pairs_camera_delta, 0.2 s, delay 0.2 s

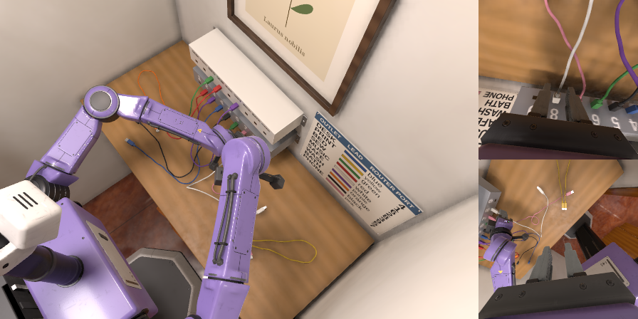R -25 78 858, -18 39 90, -1 92 -40, 27. L 14 -43 1221, 37 6 93, -63 -71 30, 31. Base. Camera 1220, 1 -40 -91

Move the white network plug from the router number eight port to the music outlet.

R: position x=-1 y=+0 z=+0 | L: position x=+2 y=+0 z=+2 rotation rx=+0.1 ry=+0.2 rz=-0.1 | base forward=+0 left=+0 turn_left=+0.0
